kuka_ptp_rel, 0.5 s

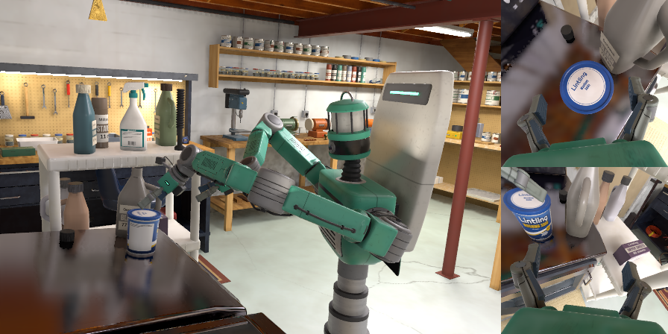R joints 135 31 58 125 53 70 108, 558 -165 212, 88 -4 -47, -5 -100 -1, 116. L joints 113 8 79 68 82 60 45, 710 -4 226, 66 -20 -72, -34 -94 -5, 116. Torso joints 241. Base. Camera 535 1350 629, -11 -97 -20, -99 10 5

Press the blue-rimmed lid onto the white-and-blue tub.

R: PTP_REL {A1 -0.13, A2 0.09, A3 -0.10, A4 -0.07, A5 -0.15, A6 -0.12, A7 -0.02}
L: PTP_REL {A1 6.98, A2 7.35, A3 3.25, A4 14.84, A5 1.55, A6 6.71, A7 6.41}
